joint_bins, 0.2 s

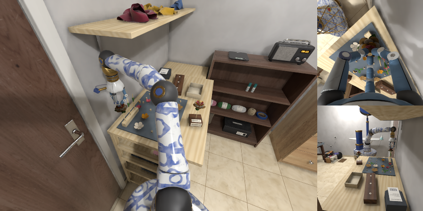R joints -139 -48 -112 63 -44 94 52, 591 -83 1042, -1 0 -100, 81 -59 -1, 9, tips 0 -13 146, 10 6 146, -11 7 146. Torso joints 470. Base. Camera 6 98 1504, 60 -48 -65, -62 -78 0

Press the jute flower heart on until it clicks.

129 127 128 131 128 125 129 0 128 126 130 131 130 131 126 129 131 128 128 128 128
